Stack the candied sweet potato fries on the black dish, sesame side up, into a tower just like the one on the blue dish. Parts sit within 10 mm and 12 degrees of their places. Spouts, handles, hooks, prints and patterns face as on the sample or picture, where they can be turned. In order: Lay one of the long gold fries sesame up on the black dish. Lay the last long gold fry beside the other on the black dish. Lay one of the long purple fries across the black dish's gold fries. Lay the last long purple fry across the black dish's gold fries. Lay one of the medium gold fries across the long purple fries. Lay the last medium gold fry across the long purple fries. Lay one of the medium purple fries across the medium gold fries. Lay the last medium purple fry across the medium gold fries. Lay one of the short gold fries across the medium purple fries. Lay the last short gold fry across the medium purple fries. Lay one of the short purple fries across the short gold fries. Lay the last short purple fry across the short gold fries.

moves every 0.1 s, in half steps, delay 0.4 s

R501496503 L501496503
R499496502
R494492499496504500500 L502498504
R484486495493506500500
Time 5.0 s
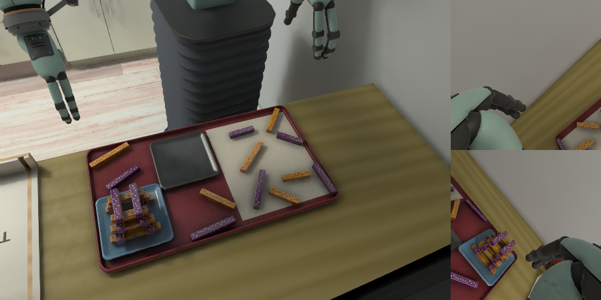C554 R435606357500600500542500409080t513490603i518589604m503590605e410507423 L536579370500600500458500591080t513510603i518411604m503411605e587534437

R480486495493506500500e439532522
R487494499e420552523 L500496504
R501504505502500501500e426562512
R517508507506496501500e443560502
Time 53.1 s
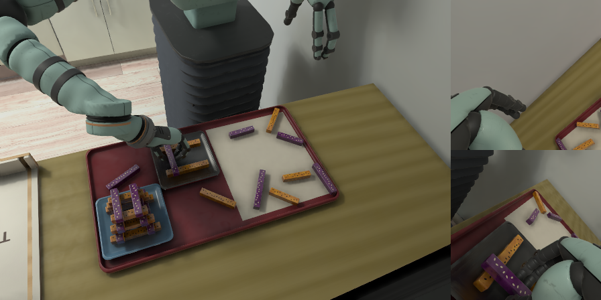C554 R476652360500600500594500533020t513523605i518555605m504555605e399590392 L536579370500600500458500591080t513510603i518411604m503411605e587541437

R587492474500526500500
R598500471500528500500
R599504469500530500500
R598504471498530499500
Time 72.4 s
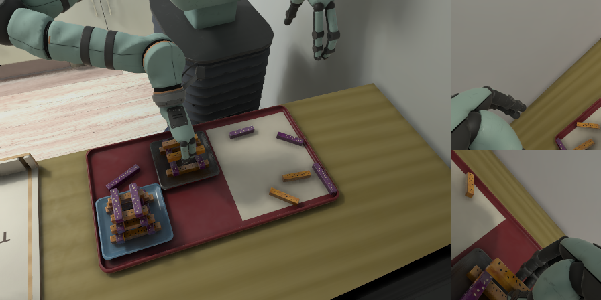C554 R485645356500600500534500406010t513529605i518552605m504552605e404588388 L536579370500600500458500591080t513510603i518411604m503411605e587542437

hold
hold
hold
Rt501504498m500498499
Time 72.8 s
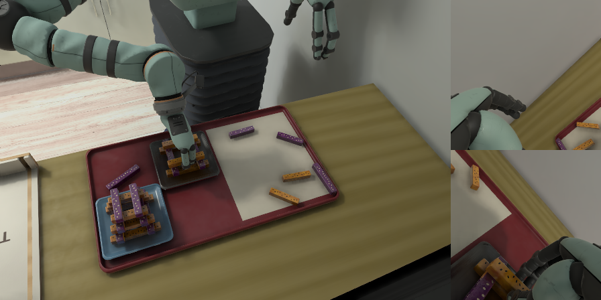C554 R485650356500600500534500406010t513529605i518552605m504552605e404591388 L536579370500600500458500591080t513510603i518411604m503411605e587542437

R501500503t500501500i500499500m500499500
Rt500499500i500501500m500501500
Rt500499500i500502500m500502500
Rt500498500i500502500m500503500
R501496503t500497500i500503500m500503500
R501486503t500493500i500505500m500505500
R499476502t500491500i500507500m500507500
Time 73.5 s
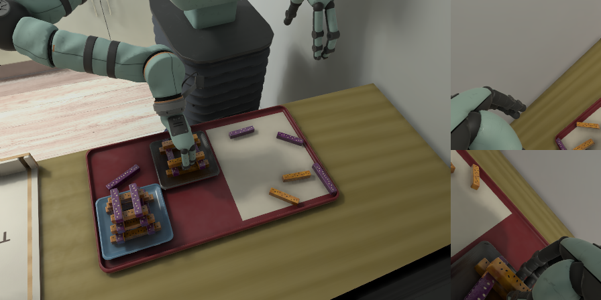C554 R485650356500600500534500406012t513528605i518553606m504553605e404591388 L536579370500600500458500591080t513510603i518411604m503411605e587542437

R488468500500494500500m500505500
R470464496500488500500
R442474492500478500500
R419488488500468500500
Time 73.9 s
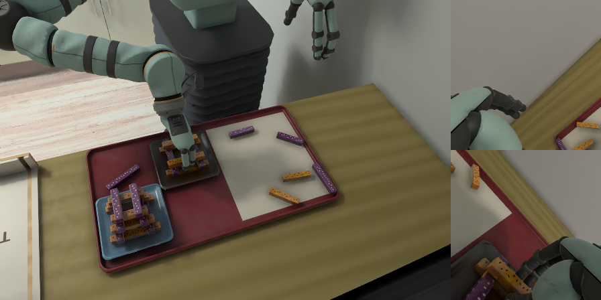C554 R485648356500600500534500406024t513522605i518558605m504559605e404590388 L536579370500600500458500591080t513510603i518411604m503411605e587542437

R410496487500464500500
R411502486500464500500
R420514486500468500500
R433524489500472500500
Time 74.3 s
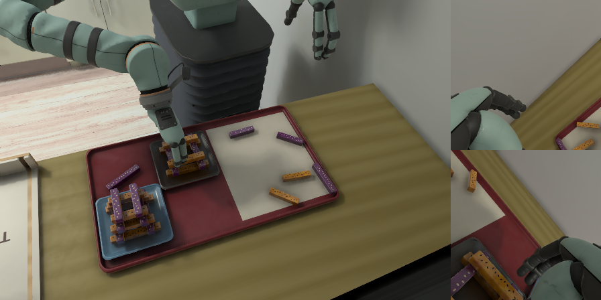C554 R473643354500600500549500413030t513518605i518561606m504561605e393578397 L536579370500600500458500591080t513510603i518411604m503411605e587542437

R454530492500480500500
R477530496500490500500
R493518500
R498504503499498502500
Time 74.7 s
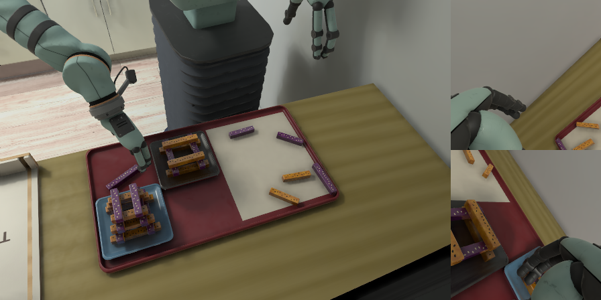C554 R457646351500600500567500426031t513518605i518561606m504561605e387568406 L536579370500600500458500591080t513510603i518411604m503411605e587542437

hold
hold
R502496504
hold
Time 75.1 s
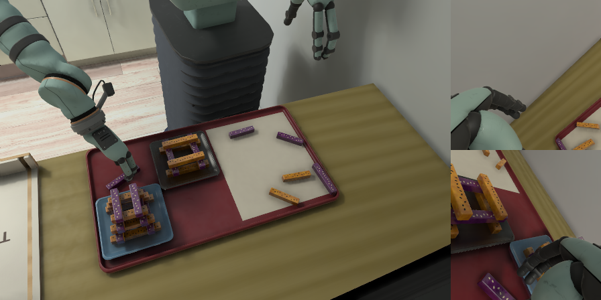C554 R452651349500600500573500431031t513518605i518561606m504561605e387569406 L536579370500600500458500591080t513510603i518411604m503411605e587542437

R502508504t500507500i500494500m500494500
R502530504t500511500i500488500m500489500
R501536503t500504499i500497499m500499499
R501522503t500508498i499495498m500498499
R501508503t500503500i500496500m500496500
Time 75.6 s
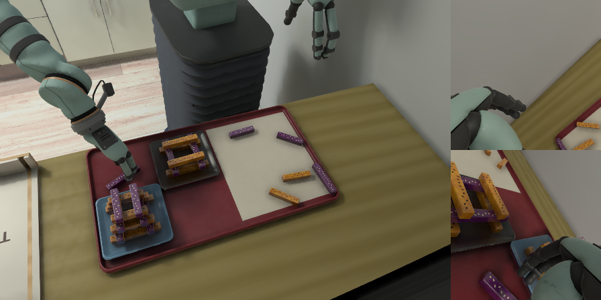C554 R452652350500600500573500431030t513518605i518561606m504561605e387570406 L536579370500600500458500591080t513510603i518411604m503411605e587542437

Rt500501500i500498500m500498500
Rt500503499i500497499m500499499
hold
Rt500505499i500496499m500498500
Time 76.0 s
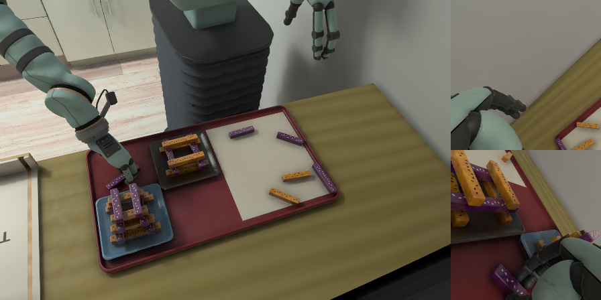C554 R452658350500600500573500431013t513528604i518552605m504555605e387574405 L536579370500600500458500591080t513510603i518411604m503411605e587542437

hold
R501492503t501504499
R501482503
R506470506500496500500t501505499
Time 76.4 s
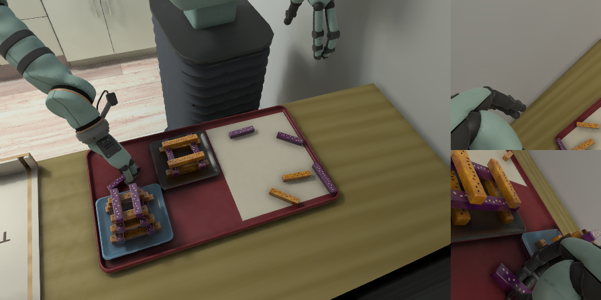C554 R452658350500600500573500431011t513528603i518551604m504553604e387574405 L536579370500600500458500591080t513510603i518411604m503411605e587542437

R513456510500486500500i499496499
R522454513500474500500
R533460519500460500500
R541466521500452500500
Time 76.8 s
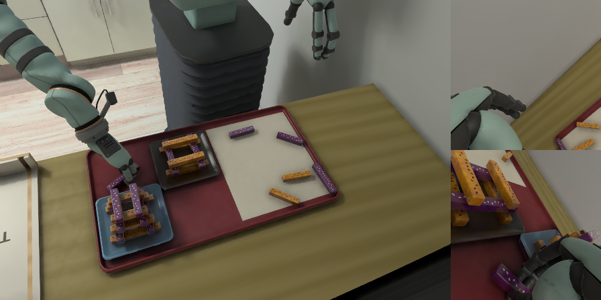C554 R452655350500600500573500432011t513528604i518551605m504552605e387572405 L536579370500600500458500591080t513510603i518411604m503411605e587542437

R543470522500450500500
R543472522500448500500
R543472522501448498500
R543472522501450498500
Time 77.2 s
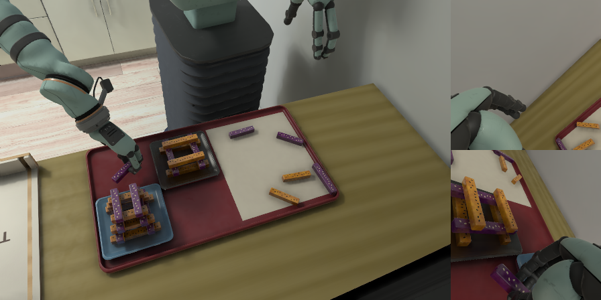C554 R457648353500600500587500451010t513528604i517551605m504552605e388570405 L536579370500600500458500591080t513510603i518411604m503411605e587542437

R542472524500450500500
R540476523500452500500e529518466
R539482520500454500500
R532492516500462500500
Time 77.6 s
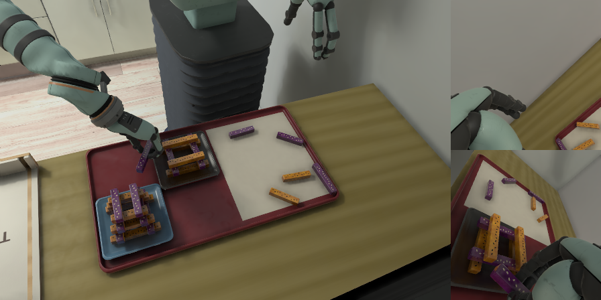C554 R468641358500600500600500493010t513528604i517551605m504552605e391574400 L536579370500600500458500591080t513510603i518411604m503411605e587542437

R522508513500474500500
R513510510500484500500
R506504506
hold
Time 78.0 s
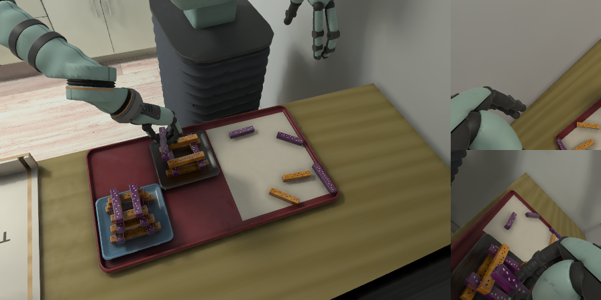C554 R475638361500600500597500524010t513528604i517551605m504552605e396578394 L536579370500600500458500591080t513510603i518411604m503411605e587541437

hold
hold
R501514503
R501528503
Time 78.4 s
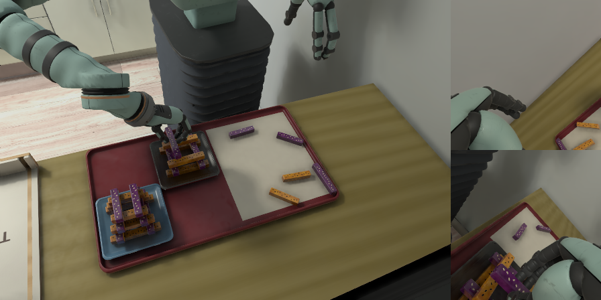C554 R477640362500600500594500534010t513528604i517551605m504552605e398580392 L536579370500600500458500591080t513510603i518411604m503411605e587541437

R501524503
R501514503
hold
R501498503
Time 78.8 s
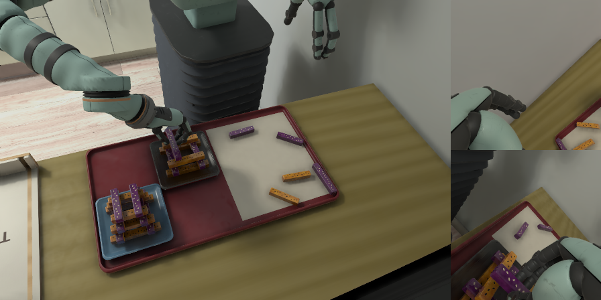C554 R477644363500600500594500534010t513528604i517551605m504552605e398582392 L536579370500600500458500591080t513510603i518411604m503411605e587541437

hold
hold
R501498503t500503500i500498500
Rt499500500i500499500m500499500
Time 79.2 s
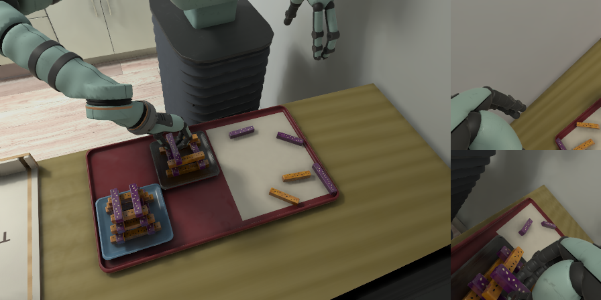C554 R477646362500600500594500534010t513528604i517551605m504552605e398583392 L536579370500600500458500591080t513510603i518411604m503411605e587541437

R501498503t500499500i500501500m500501500
Rt500498500i500502500m500502500
Rt500498500i500503500m500503500
R501496503t500497500i500503500m500504500
R501486503t500491500i500508500m500509500
R505476503t500491500i500508500m500507500
R521468500
R541466496i500503500m500502500
R571480493500502500500
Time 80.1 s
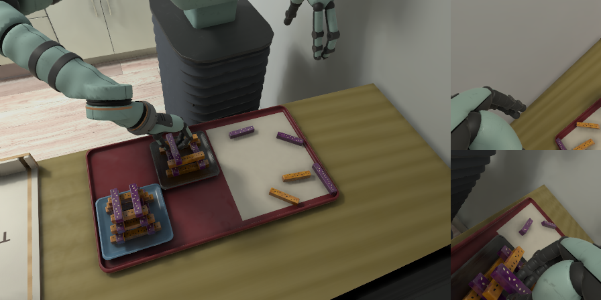C554 R477645362500600500594500534020t512523604i518556605m504558605e398583392 L536579370500600500458500591080t513510603i518411604m503411605e587541437

R596494491500504500500
R606502490
R607506491500504500500
R606508492
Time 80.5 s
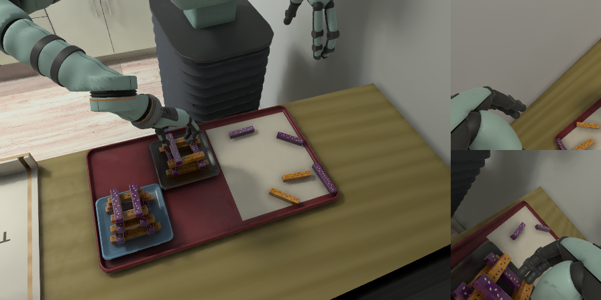C554 R484640362500600500594500533032t512517604i518562605m504562605e404584387 L536579370500600500458500591080t513510603i518411604m503411605e587541437

R604506491498504499500e594516466
R604506491
R606508490498504499500
R606508490
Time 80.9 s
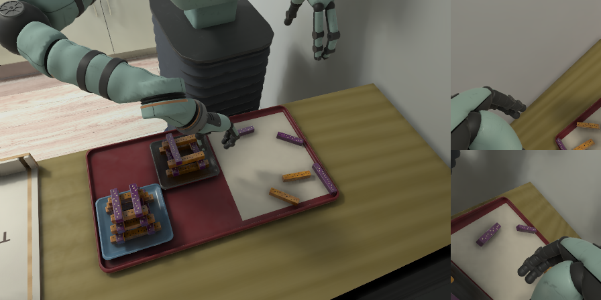C554 R507641359500600501595500531033t512517604i518562605m504563605e423590378 L536579370500600500458500591080t513510603i518411604m503411605e587541437

R606508490498504499500
R606506490
R604508491497504498500
R599512493
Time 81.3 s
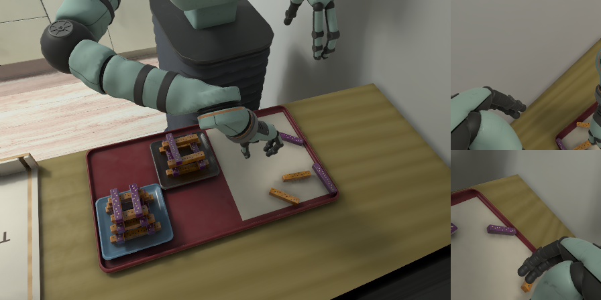C554 R533644356500600501596500529033t512517604i518562605m504563605e445593374 L536579370500600500458500591080t513510603i518411604m503411605e586541437

R588516491498504499500
R564522493
R540526498
R518516501
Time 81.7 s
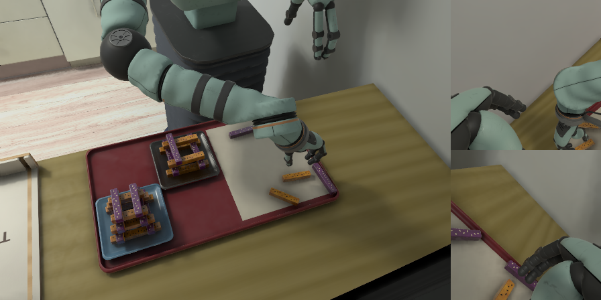C554 R553646353500600501596500527033t512517604i518562605m504563605e469595377 L536579370500600500458500591080t513510603i518411604m503411605e586541437

hold
hold
hold
hold
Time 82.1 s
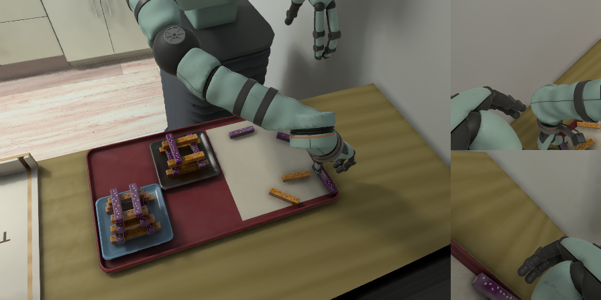C554 R566652352500600501597500525033t512517604i518562605m504563605e484597383 L537579370500600500458500591080t513510603i518411604m503411605e586541437

hold
hold
R496496502
hold
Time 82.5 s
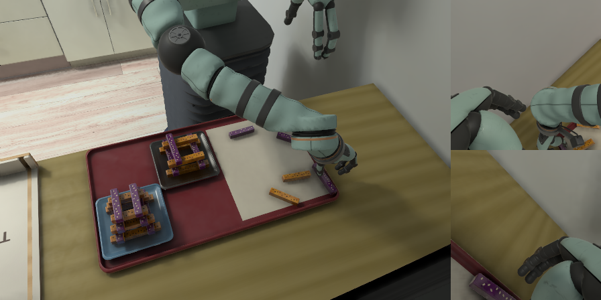C554 R566652352500600500597500525033t512517604i518562605m504563605e484597383 L536579370500600500458500591080t513510603i518411604m503411605e586541437

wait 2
R497520505t500506500i500494500m500495500
R495538504499498502500t500512500i500489500m500489500
R497530505i500488500m500488500
R498514503t501503500i500498500m500499500
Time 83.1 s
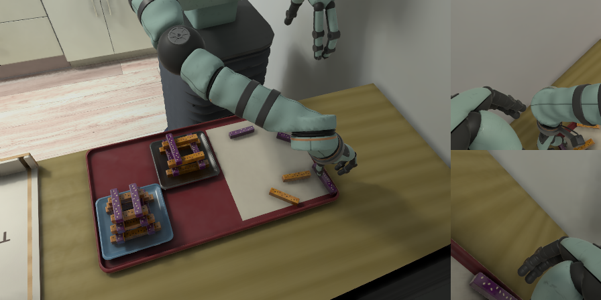C554 R566652352500600500597500525033t512517604i518562605m504563605e484597383 L536579370500600500458500591080t513510603i518411604m503411605e586541437

R496508502t501504498i500498498m500501499
R494506503500500500500i500498498
R495500501t500506498i500494498m500496499
Rt500505499m500495499
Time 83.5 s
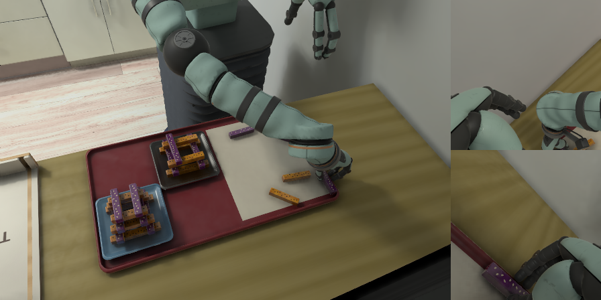C554 R566658352500600500597500526017t512525605i518554606m504555605e486600385 L537579371500600500458500591080t513510603i518411604m503411605e586541437

hold
hold
Rm500496499
hold
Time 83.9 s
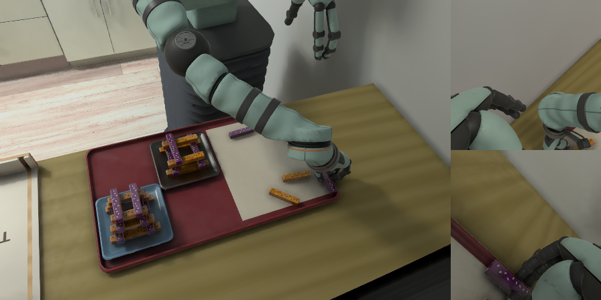C554 R566659352500600500597500526016t513527603i518555605m504556605e486601385 L537579370500600500458500591080t513510603i518411604m503411605e586541437

R496488502
R492476502
R478462506e461482475
R457456510t501504499m500497499
R429460514500498500500i500497500m500499500
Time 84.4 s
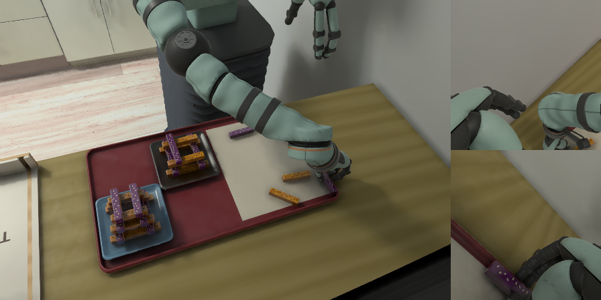C554 R566658352500600500597500526016t512527604i518554605m504556605e486600385 L537579370500600500458500591080t513510603i518411604m503411605e586541437

R404468518500496500500
R396474520
R394478519502496501500t500504499
R394480519502496501500
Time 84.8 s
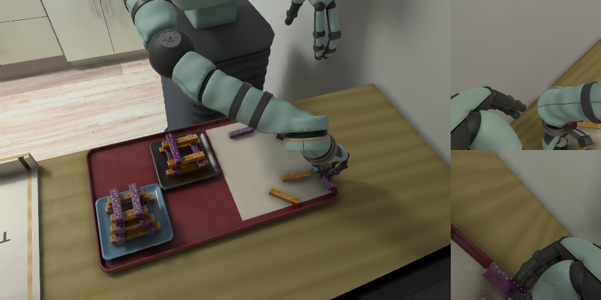C554 R557651353500600499596500527011t513528604i518551604m504553605e471597377 L536579370500600500458500591080t513510603i518411604m503411605e586541437

R395480522502496501500
R395480522502496501500e401478512
R396480520502496501500t500502500m500499500
R396480520502496501500t500496502i500501501
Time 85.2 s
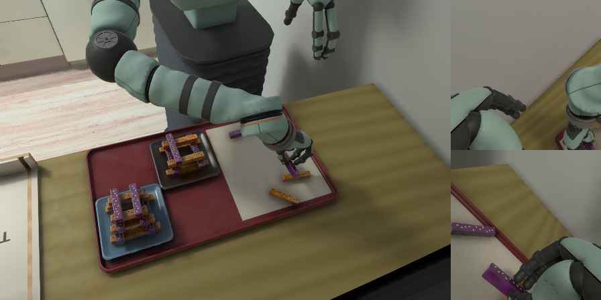C554 R537647356500600499596500529011t513528604i518551605m504554605e445594374 L536579370500600500458500591080t513510603i518411604m503411605e587541437

R397482521502496501500t500496501m500501500
R403482520t500501500i500498500m500499500
R411484518502496501500t500499500i499500500
R429490514t500503499i500498499m500499500
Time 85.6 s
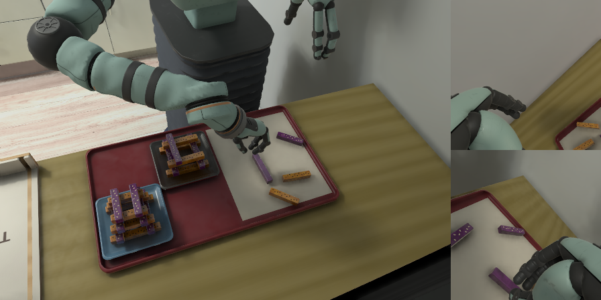C554 R514643360500600499595500531006t513532603i518549604m504552605e422589378 L536579370500600500458500591080t513510603i518411604m503411605e587541437

R464496509t500505499i500497499m500499500
hold
hold
R515496502493514505500t500493501i500506501m500501500
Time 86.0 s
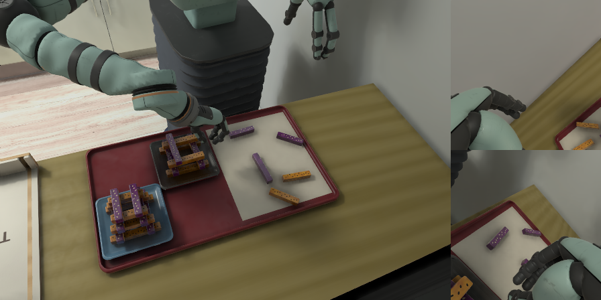C554 R493640364501600499594500533007t513530604i517549605m504552605e406584386 L536579370500600500458500591080t513510603i518411604m503411605e587541437

R527496502484526507500t500487502i500512502m500506501
R531496502483530506500t500482502i500516501m500512501
R532496500483530506500t500481501i500517500m500516500
R532498500482530508500t500481500i500518500m500517500
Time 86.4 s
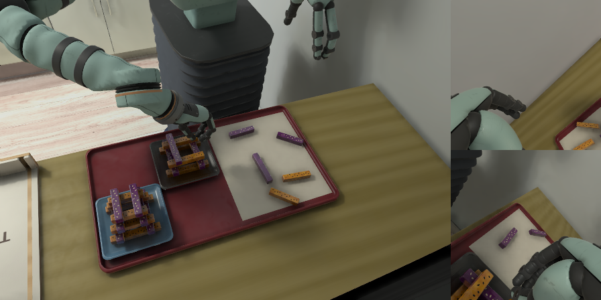C554 R491640364498600497596502529003t513534603i518547604m504551605e406584386 L536579370500600500458500591080t513510603i518411604m503411605e587541437

R532500500483532509500t500481500i500518500m500518500
R533502498484532507500t500483500i500518500m500518500
R533502498483530506500t500485499m500517500
R531502499482530508500t500489498i500508498
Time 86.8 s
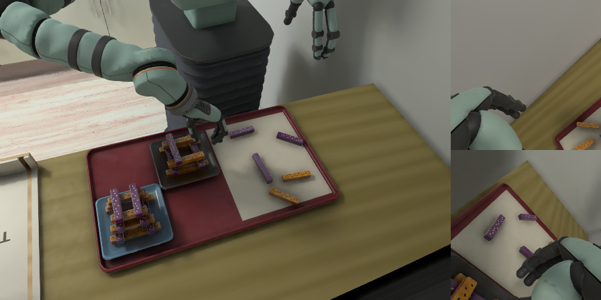C554 R497640363492599486599509509037t513515605i518564605m504565605e409582384 L536579370500600500458500591080t513510603i518411604m503411605e587541437

R532502500482532508500i500505498
R532504500483532506500
R533504498483532506500
R533506498482530508500
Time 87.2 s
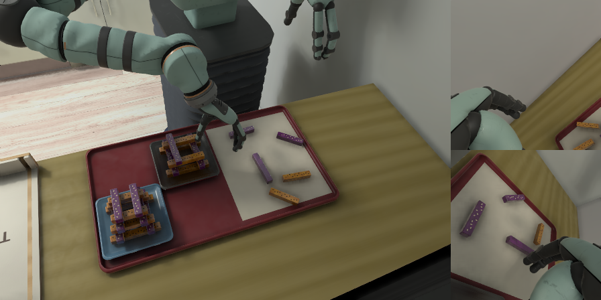C554 R505641362481595476597515481080t513493604i518586605m503588606e418584379 L536579370500600500458500591080t513510603i518411604m503411605e586541437

R532506500482530508500
R532508500483532506500
R533508498484530507500
R532508497483530509500
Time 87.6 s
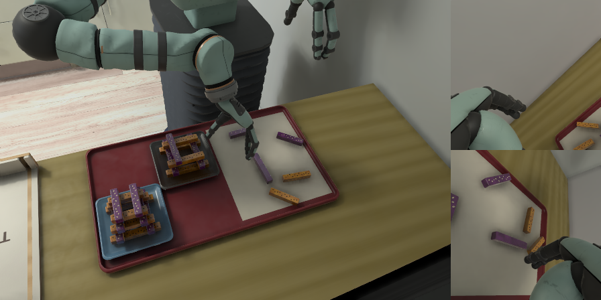C554 R511643361470591470590516459080t513490603i518586605m503590606e432588375 L536579370500600500458500591080t513510603i518411604m503411605e586541437

R532510497482532508500
R533510498483530506500
R532510500483530506500
R532510497482530508500
